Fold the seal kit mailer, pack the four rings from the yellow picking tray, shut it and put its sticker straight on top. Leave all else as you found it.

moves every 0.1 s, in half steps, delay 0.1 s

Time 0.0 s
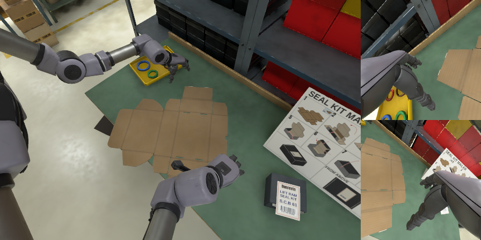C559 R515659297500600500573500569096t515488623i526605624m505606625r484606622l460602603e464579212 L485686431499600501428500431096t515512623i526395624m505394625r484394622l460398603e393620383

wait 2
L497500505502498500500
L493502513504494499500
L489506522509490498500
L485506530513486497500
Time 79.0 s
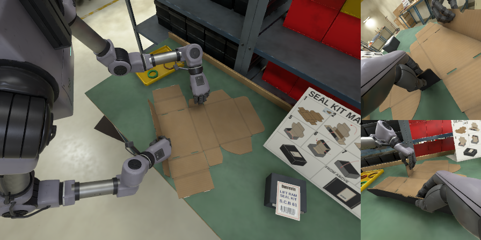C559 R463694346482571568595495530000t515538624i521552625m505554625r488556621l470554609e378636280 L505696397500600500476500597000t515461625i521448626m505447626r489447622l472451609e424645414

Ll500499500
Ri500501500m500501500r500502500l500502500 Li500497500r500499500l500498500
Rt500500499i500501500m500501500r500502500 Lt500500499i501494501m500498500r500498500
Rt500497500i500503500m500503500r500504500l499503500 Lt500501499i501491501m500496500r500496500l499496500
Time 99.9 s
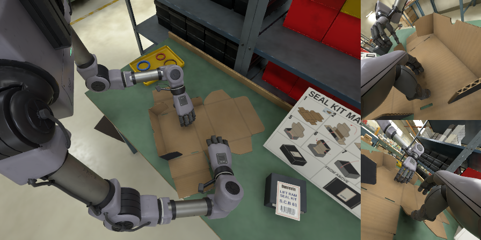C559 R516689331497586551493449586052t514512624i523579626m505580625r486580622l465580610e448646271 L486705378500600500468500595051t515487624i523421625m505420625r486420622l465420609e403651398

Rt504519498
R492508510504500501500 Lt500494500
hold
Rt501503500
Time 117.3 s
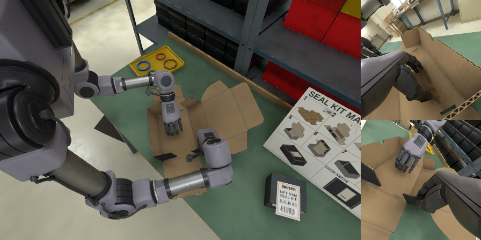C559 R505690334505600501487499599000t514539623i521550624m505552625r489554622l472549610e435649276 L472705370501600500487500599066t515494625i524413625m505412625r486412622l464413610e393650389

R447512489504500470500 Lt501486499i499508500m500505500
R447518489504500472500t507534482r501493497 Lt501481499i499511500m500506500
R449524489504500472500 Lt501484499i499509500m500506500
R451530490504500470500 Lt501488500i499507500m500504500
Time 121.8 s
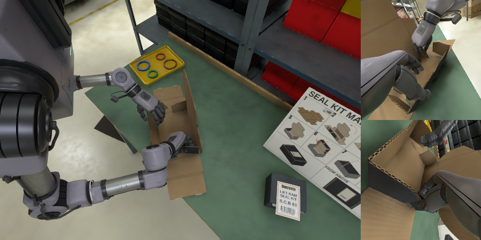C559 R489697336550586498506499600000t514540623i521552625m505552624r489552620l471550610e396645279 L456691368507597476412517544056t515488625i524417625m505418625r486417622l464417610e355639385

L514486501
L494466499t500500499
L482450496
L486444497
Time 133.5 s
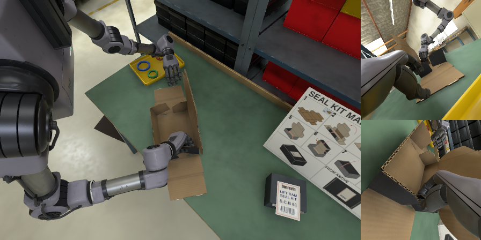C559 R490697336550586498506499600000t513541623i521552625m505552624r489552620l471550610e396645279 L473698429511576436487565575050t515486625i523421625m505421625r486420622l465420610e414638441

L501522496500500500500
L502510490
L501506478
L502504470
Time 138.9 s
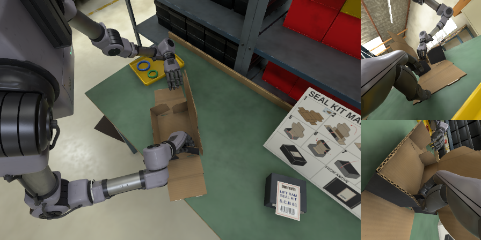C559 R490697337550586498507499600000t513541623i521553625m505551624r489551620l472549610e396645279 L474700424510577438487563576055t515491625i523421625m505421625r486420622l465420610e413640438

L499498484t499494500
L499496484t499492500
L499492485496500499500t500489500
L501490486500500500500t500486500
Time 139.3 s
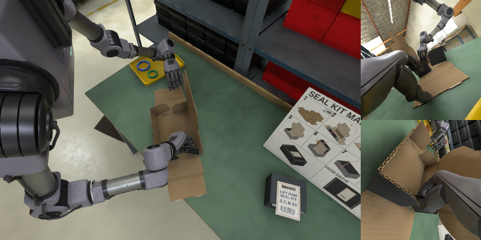C559 R490697336550586498507499600000t513541623i521553625m505551624r489551620l472549610e396645279 L474699423510577437487564576061t514496624i523421625m505421625r486420622l465420610e412641437

L501488486504502501500t500482499
L502486482510502502500t501480499
L503482476514500503500t501478499
L502482472514500503500
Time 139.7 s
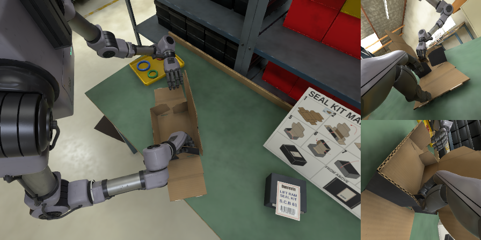C559 R490697336550586498507499600000t513541623i521553625m505552624r489551620l472549610e396645279 L475696421509583444486556581045t515481624i523421625m505421625r486420622l465420610e406642436

L500480482514500501500t500502500
L501478488514500501500t500508501
L499480485514500503500t500509501
L502482482516500503500
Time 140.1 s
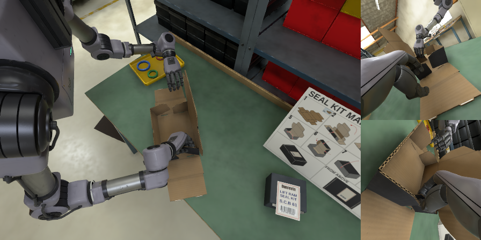C559 R490697336550586498506499600000t513541623i521553625m505552624r489551620l472549610e396645279 L475692417507588453486548587046t515482624i523421625m505421625r486420622l465420610e402642436

L501484484514500503500
L500490490508500502500t500501500
hold
hold
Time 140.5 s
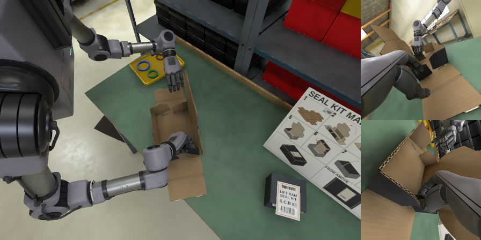C559 R490697336550586498506499600000t513541623i521553625m505552624r489551620l472549610e396645279 L475689415506592461485540591049t515485625i523421625m505421625r486420622l465420610e399643435

hold
L494504527484500497500
L491508553471500494500
L491512563466500495500
L493516554466500495500
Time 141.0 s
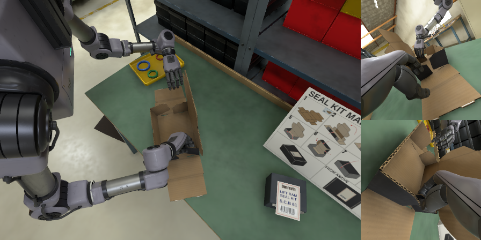C559 R490697336550586498506499600000t513541623i521553625m505552624r489551620l472549610e396645279 L474690422508585448486553584049t515485625i523421625m505421625r486420622l465420610e404641439

L494526538477500495500
L495534523488500497500
L496524509
L498510502
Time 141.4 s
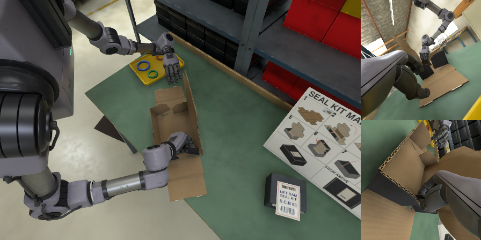C559 R490697336550586498506499600000t513541623i521553625m505552624r489551620l472549610e396645279 L473695429511575435488566574049t515485625i523421625m505421625r486420622l465420610e413639440

hold
hold
L495500503498494500500t500498500i500502500m500502500r500502500l500501500
L489502504494486499500t500499500i500501500r500505500l501504500
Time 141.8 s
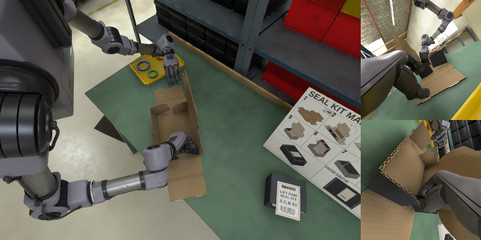C559 R490697336550586498506499600000t513541623i521553625m505552624r489551620l472549610e396645279 L473696428511576435488565575049t515485625i523421625m505421625r486420622l465420610e413639440

L487506505492484498500t501490498i500505499m500503499l501505500
L489508504492484498500t500499500i500501500m500501500r500501500l500501500
L494518501494488499500t500496500i500502500m500501500r500501500l500501500
L494528499496494499500t501485497i499508499m500505499l500501500
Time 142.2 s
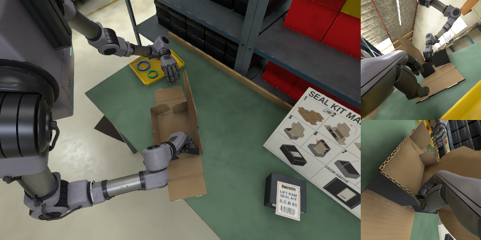C559 R490697336550586498506499600000t513541623i521553625m505552624r489551620l472549610e396645279 L472697429519572433480570569041t515480624i523424625m505423625r487424622l466424610e409640440

L498528498t500500501i500501500m500501500l500501500
L499524496t500503500i500500501m500501500l500501500
L500512490i500497501
L499504484t500504500
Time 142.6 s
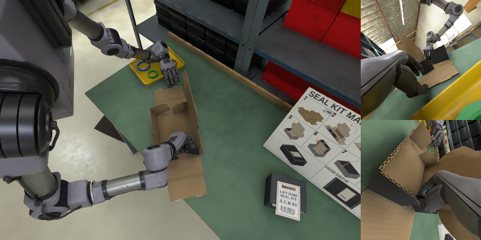C559 R490697336550586498506499600000t513541623i521553625m505552624r489551620l472549610e396645279 L472702428521571432479571567036t515477624i523426626m505425625r487425622l466425610e413640439

L501502478t500504500
L502504474t500504501
L501506476t500503501
hold
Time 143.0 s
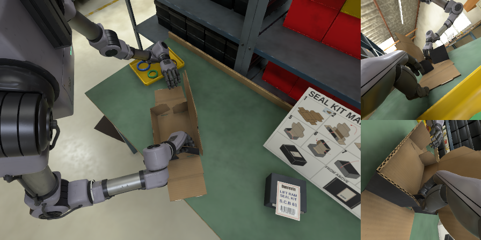C559 R490697337550586498507499600000t513541623i521553626m505551624r489551620l472549610e396645279 L472701427520572434479570569041t515482624i523426626m505425625r487425622l466425610e410641437

Lt500500501
hold
Lt500499501
L500506480
L501500478
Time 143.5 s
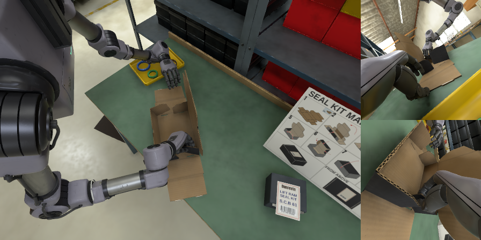C559 R490697337550586498507499600000t513541623i521553626m505551624r489551620l472549610e396645279 L472701427520572434479569569042t515482624i523426626m505425625r487425622l466425610e409641437

L500496480t500498501
L500496482t500495500
L499494484496500499500t501492500
R495518495 L499492484498500500500t502489500
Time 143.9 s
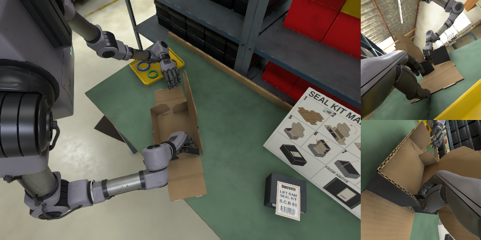C559 R490697336550586498507499600000t513541623i521553626m505551624r489551620l472549610e396645279 L472700425520572434479569569048t514489625i523426626m505425625r487425622l466425610e407642437

L501488486502500500500t502486499
L501488484503500503500t503483499
L502484482507500504500t503481498
L503480476511500504500t503479497
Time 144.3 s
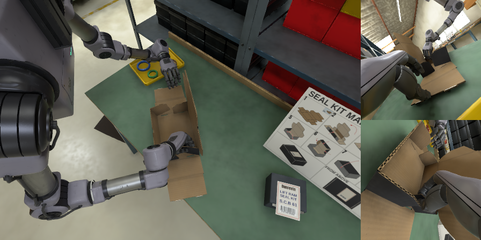C559 R490697336550586498506499600000t513541623i521553626m505551624r489551620l472549610e396645279 L472697424519576437477565572050t513491625i523426626m505425625r487425622l466425610e402642437

L502480472513500505500t504478497
L502480474511500504500t502490498
L501478484514500503500t499505501
L503478484516500503500t498510502
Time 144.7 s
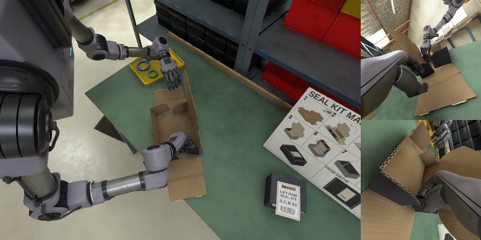C559 R490697336550586498506499600000t513541623i521553625m505552624r489551620l472549610e396645279 L473693419516583446475556579030t517471623i523426626m505425625r487425622l466425610e395642436

L502482482515500505500
L502482482513500505500
hold
L498496498502500500500
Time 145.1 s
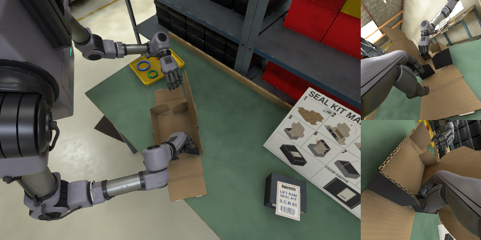C559 R490697336550586498506499600000t513541623i521553625m505552624r489551620l472549610e396645279 L474689416513588455474547584039t515480625i523426626m505425625r487425622l466425610e392642436

hold
hold
R497520505497506503500t507534480i498479489l500499499 L491508523486502497500
R497522512499514504500t507536479 L486516546473506492500
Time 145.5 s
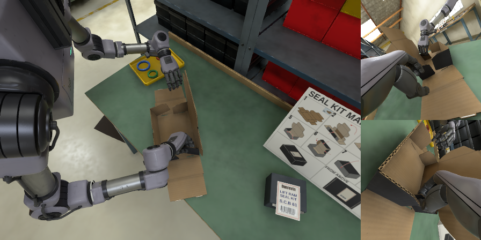C559 R490697336550586497507499600000t513541623i521553625m505552624r489551620l472549610e396645280 L474689416513588455474547584040t515480625i523426626m505425625r487425622l466425610e393642437

R499524516500516502500m500490495 L484518558469508491500
R497526512498514502500l500499500 L487520552471508492500
R494526507497508503500i498478488r500499500 L489528541477506493500
L492534529484504497500
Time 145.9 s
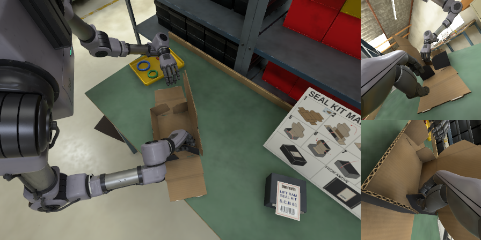C559 R491698338551586492519499598000t513541622i521554625m505551624r489551619l472548609e393645285 L471693427516575435482567572040t515480625i523426626m505425625r487425622l466425610e405640440

L494536511
L496532499
L497526495
L498520498
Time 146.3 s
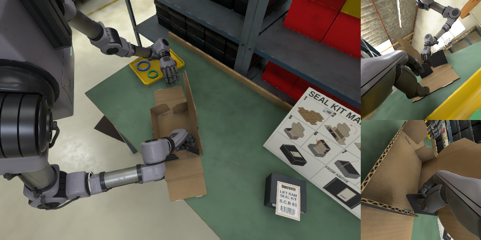C559 R491698339550586491519499598000t513541622i521554625m505551624r489550620l472547609e393645286 L470699428516571431484571569040t515480625i523426626m505425625r487425622l466425610e413639440

L500512492500500500500
L501502484
L500502480
R492526498 L501502478t500501500
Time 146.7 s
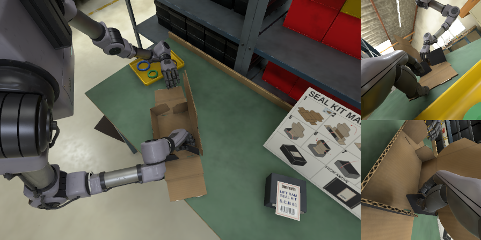C559 R491698339550586491519499598000t513541622i521554625m505551624r489550620l472547609e393645286 L471701426516571431484570569041t515481625i523426626m505425625r487425622l466425610e414640438

L500504480
L498506481t500497500
L497506483
L499504484t500495500
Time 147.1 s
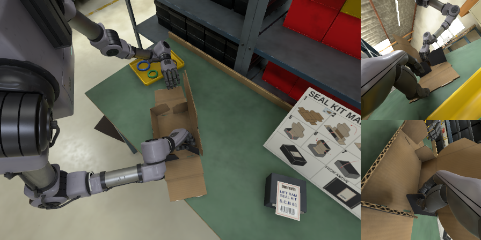C559 R491698339550586491519498598000t513541622i521554625m505551624r489550620l472547609e393645285 L471701426516572433483569570044t515485625i523426626m505425625r487425622l466425610e411640438

L499500485t501494500
L499500485t501493499
Lt501491499
L499502487t501489499
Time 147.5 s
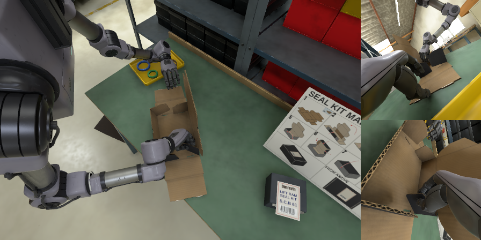C559 R491698339550586491519499598000t513541622i521554625m505551624r489550620l472547609e393645285 L471700425516572433483569570046t514487625i523426626m505425625r487425622l466425610e411641438

Lt501487499
Lt502485499
Lt501493500i500503500m500501501r500502500l500501500
L499502487494500499500t501496500i500504500m500504501r500504500l501504500
L499502485t501489499i500505499m500502500r501506500l501506500
L499500485494500499500i500503499
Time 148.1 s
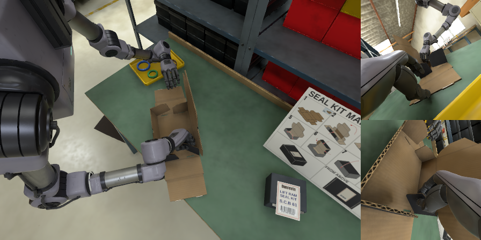C559 R491698339550586491519499598000t513541622i521554625m505551624r489550620l472547609e393645285 L471700425516571432483570569045t514489625i523430625m505428626r487429622l467428610e411641438

L497500487m500499499
L499498487
L499496487
hold
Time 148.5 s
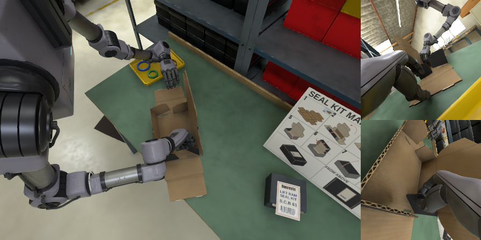C559 R491698339550586491519499598000t513541622i521554625m505551624r489550620l472547609e393645285 L471699424516571432484570569047t513491625i522431625m505427625r487431622l467431610e410641437

hold
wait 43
L500498490
L500496490
L501494488
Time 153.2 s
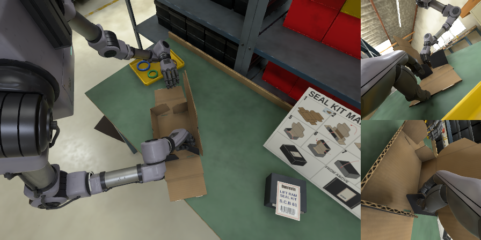C559 R491698339550586491519499598000t513541622i521554625m505551624r489550620l472547609e393645285 L471698424516571431484570569047t513491625i522431625m505427625r487431622l467431610e409641437

L499494487
L499494487
L499496487
L501496488
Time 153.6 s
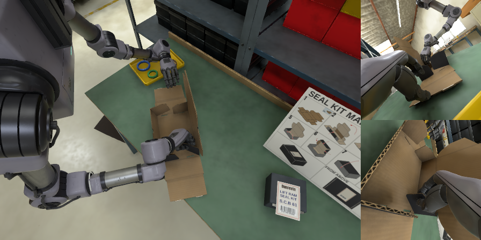C559 R491698339550586491519499598000t513541622i521554625m505551624r489550620l472547609e393645285 L471697424516571432484570569047t513491625i522431625m505427625r487431622l467431610e408641437

L501496488
L498498489
L498500489
hold
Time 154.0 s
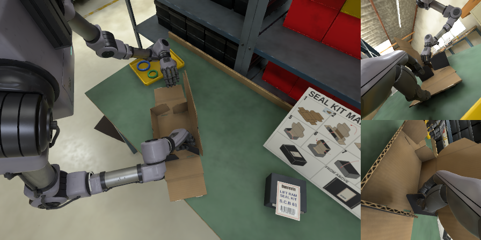C559 R491698339550586491519499598000t513541622i521554625m505551624r489550620l472547609e393645285 L471696424516571432484570569047t513491625i522431625m505427625r487431622l467431610e407641437

hold
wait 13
L501498488500500500500
L501494486502500500500
L499494484504500501500
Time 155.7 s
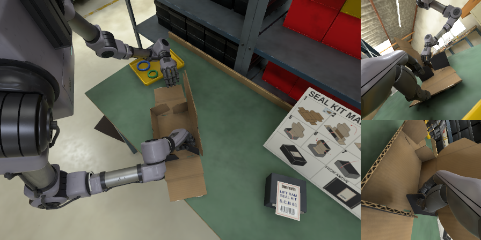C559 R491698339550586491519499598000t513541622i521554625m505551624r489550620l472547609e393645285 L471695424516572433483569570047t514491625i522431625m505427625r487431622l467431610e405641437

L499494484504500501500
L500492482505500503500
L500490480509500504500
L501490478510500502500
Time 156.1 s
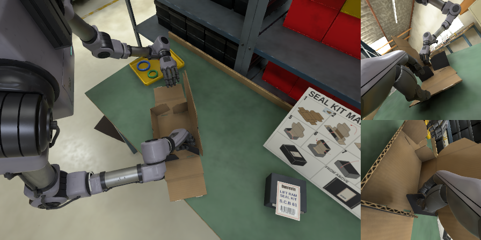C559 R491698339550586491519499598000t513541622i521554625m505551624r489550620l472547609e393645285 L471693422514577438482563575047t513491625i522431625m505427625r487431622l467431610e400642437

L501490478510500502500r500498500l500498500
L501490478510500502500t502484499i500501500m500501500
L501492478508500502500t502483499
L501492478506500501500t503482499i500502500
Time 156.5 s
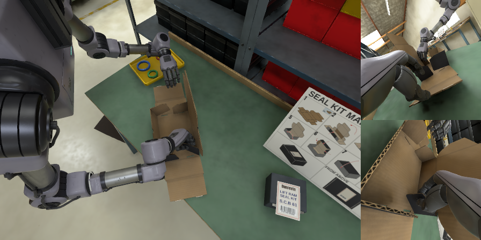C559 R491698339550586491519499598000t513541622i521554625m505551624r489550620l472547609e393645285 L472690420512584447481555582046t513490624i522432625m505427625r487430622l467429610e396642437

L501494476506500501500t502480498i500502500m500501500
L502494474508498502500t502480497i500503499m500502499
L501496476505498503500t502478497i500504499m500503499
L498502479502500502500t502479497i500504499m500503499
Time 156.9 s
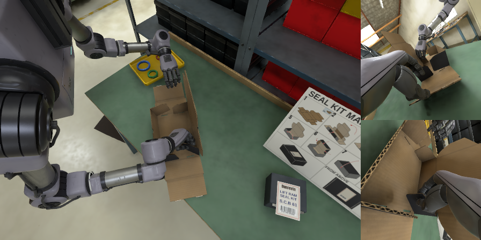C559 R491698339550586491519498598000t513541622i521554625m505551624r489550620l472547609e393645285 L472688417511588454480547586038t514484624i522434624m505429624r487429622l467429610e393642437

Lt502482497i500503500m500503500
Lt502486498i500503500m500504500
Lt500510504i501492502m500498502
Lt500517505m500497501
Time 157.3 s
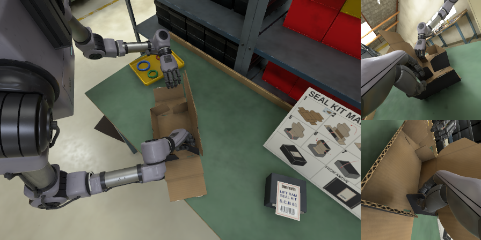C559 R491698339550586491519499598000t513541622i521554625m505551624r489550620l472547609e393645286 L473687416510589455480546586011t516461620i522438624m505433624r487429622l467429610e394642436

Lt499523505
Lt499521503
Lt499515502
hold
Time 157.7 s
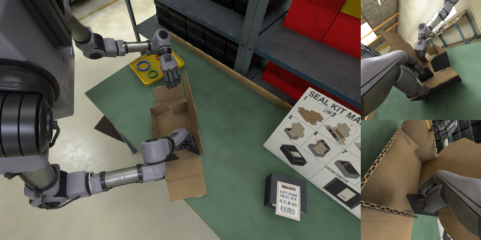C559 R491698339550586491519498598000t513541622i521554625m505551624r489550620l472547609e393645285 L472687416510589455480546586043t514487625i523430626m505430625r487429622l467429610e393642437

L497506493t502495501
Lt503489500
Lt503485500
Lt503482499
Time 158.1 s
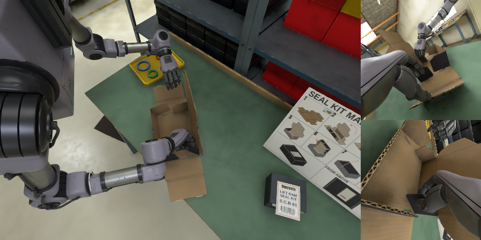C559 R491698339550586491519499598000t513541622i521554625m505551624r489550620l472547609e393645285 L473688416510589455480546586049t513494625i523429626m505429625r487429622l467429610e393642436

Lt503480499
Lt503479498
Lt503479497
Lt503481497
